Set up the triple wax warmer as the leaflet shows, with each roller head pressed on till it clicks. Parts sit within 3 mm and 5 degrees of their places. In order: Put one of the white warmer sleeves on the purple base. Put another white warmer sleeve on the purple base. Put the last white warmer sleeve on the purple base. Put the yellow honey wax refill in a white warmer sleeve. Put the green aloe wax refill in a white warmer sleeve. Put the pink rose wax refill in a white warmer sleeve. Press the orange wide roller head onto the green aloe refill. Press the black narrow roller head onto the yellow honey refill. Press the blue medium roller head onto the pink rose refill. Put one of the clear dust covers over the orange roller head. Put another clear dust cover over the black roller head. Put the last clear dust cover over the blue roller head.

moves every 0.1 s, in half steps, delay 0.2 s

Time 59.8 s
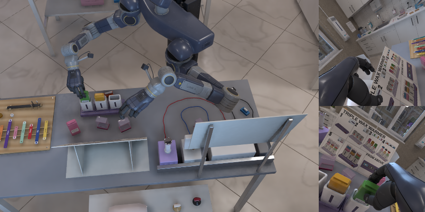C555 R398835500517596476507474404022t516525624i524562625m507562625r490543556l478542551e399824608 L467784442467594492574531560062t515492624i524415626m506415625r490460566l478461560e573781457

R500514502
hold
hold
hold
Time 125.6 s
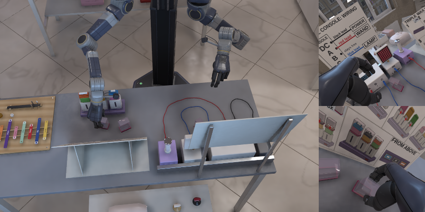C555 R420858476503599515479515403031t515522624i524568625m507568625r491541558l479540553e398807568 L565807503483594471506530595048t515485625i523422625m506422626r490460566l479461560e611820588

R494406508498488500500e484458496
R492396512498486500500e480450500
R484394518500486500500r500501499l500501499e482452502
R478398526500484498500e480458508
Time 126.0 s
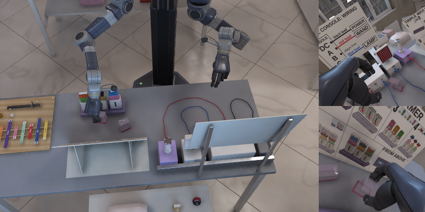C555 R419839477501599514488514402031t515522624i524568625m507568625r490541557l478541552e394799568 L565807503483594471506530595048t515485625i523422625m506422626r490460566l479461560e611820588

R470406536500484498500e474462518
R461416546500486500500e470470528
R449432559498486500500e462478542 L500498502
R439448567498486500500
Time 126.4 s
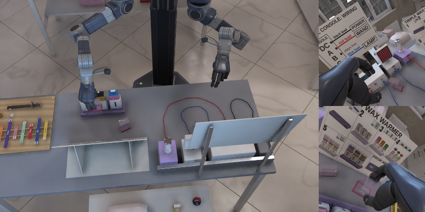C555 R414820483500599514498514401031t515522624i524568625m507568625r490542556l478542551e388791572 L565807503483594471506530595048t515485625i523422625m506422626r490460566l479461560e611820588

R439468569500486500500
R447484561500488500500
R466504538500492500500
R486520516
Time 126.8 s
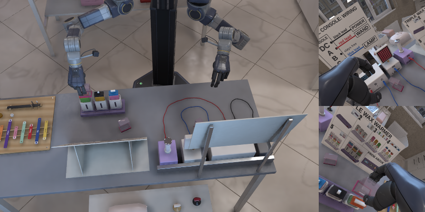C555 R400810498498599512509512401031t515522624i524568625m507568625r490542556l478542551e380790585 L565807503483594471506530595048t515485625i523422625m506422626r490460566l479461560e611820588

R498516504
R500504502502500500500
hold
hold
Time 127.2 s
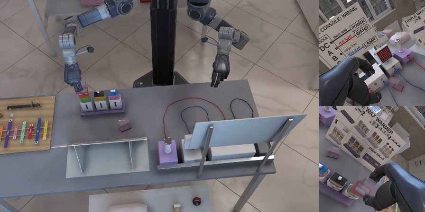C555 R398813500498599513511513401031t515522624i524568625m507568625r490542556l478542551e379793587 L565807502484594471506530595048t515485625i523422625m506422626r490460566l479461560e611820588

R502504502
R502510502
R502512504498500500500
R502512504498500502500
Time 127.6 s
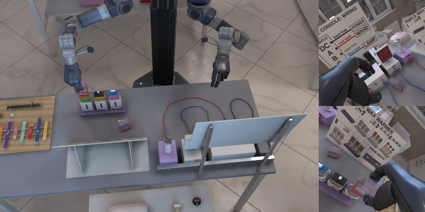C555 R398814500498599513511513402031t515522624i524568625m507568625r490542556l478542551e379793587 L565807503484594471506530595048t515485625i523422625m506422626r490460566l479461560e611820588

R502514504
R502518504
R500520502
R500518502t502515497m499492497r500501500
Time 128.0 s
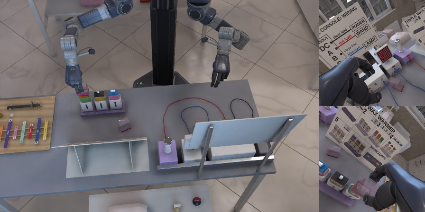C555 R398818500497599512511513401031t515522624i524568625m507568625r490542556l478542551e379796588 L565807503484594471506530595048t515485625i523422625m506422626r490460566l479461560e611820588

R500518502e498506508
R500520502
R500522504
R500526502
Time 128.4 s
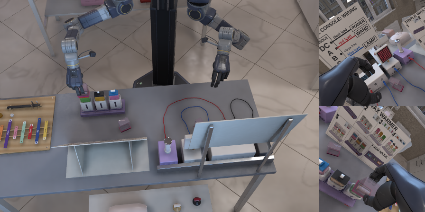C555 R398822500497599512511513401031t516522624i524568625m506568625r490543556l478542551e379798589 L565807503484594471506530595048t515485625i523422625m506422626r490460566l479461560e611820588

R500530502
R500530502
R500526502
R500522502
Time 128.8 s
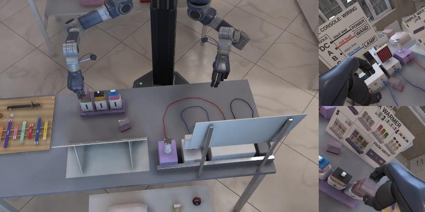C555 R398828500498599513511513401031t516522624i524568625m506568625r490543556l478542551e379802591 L565807503484594471506530595048t515485625i523422625m506422626r490460566l479461560e611820588

R500516502
R502510502
hold
hold
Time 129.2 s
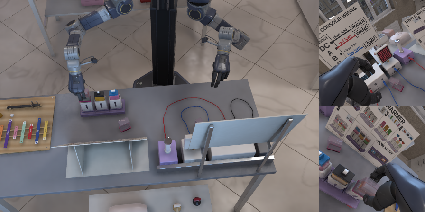C555 R398833500498599512511513401031t516522624i524568625m506568625r490543556l478542551e380804591 L565807503484594471506530595048t515485625i523422625m506422626r490460566l479461560e611820588

R500500502
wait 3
Rt500507499i500496499m500496499
Rt501500500i500499500m500499500
Rt500499500i500502500m500502500
Rt500498500i500503500m500503500
Rt500497500i500504500m500504500
Rt500493500i500508500m500509500r500499502l500499501
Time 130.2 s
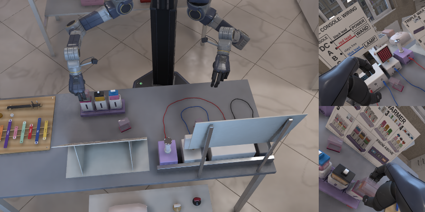C555 R398833500498599512511513401035t516520625i524570625m506570625r490543556l478542551e380805591 L565807503483594471506530595048t515485625i523422625m506422626r490460566l479461560e611820588

Rt499488500i500514500m500514500r500497503l500500503
Rm500512500r500498506l500499503
Rr500499504l501498506
Rr500500503
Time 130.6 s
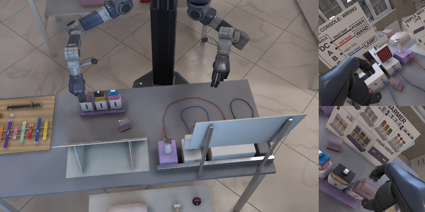C555 R398833500498599512511513401061t515509625i524585625m506585625r490540561l478541554e380805591 L565807503484594471506530595048t515485625i523422625m506422626r490460566l479461560e611820588

Rr500500502l500500503
Rr500500502l500500502
Rr500500502
R500496502r500500502
R500492502r500500502
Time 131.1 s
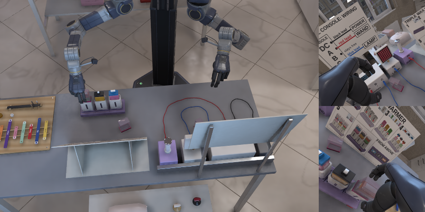C555 R398833500498599512511513401063t515507625i524585625m506586625r490540564l478540559e380805591 L565807503484594471506530595048t515485625i523422625m506422626r490460566l479461560e611820588

R500488502
R500480502
R500472502
R506456500500498500500e498472486
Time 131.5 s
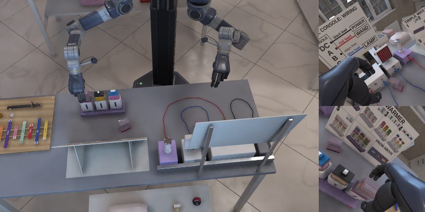C555 R398830500498599512511513401063t515507625i524585625m506586625r490540566l478539559e380803591 L565807503484594471506530595048t515485625i523422625m506422626r490460566l479461560e611820588

R516440496500496500500e498460480
R538444484500492500500e508462464
R568468467500488500500e523476446
R587492455502486500500e533482438
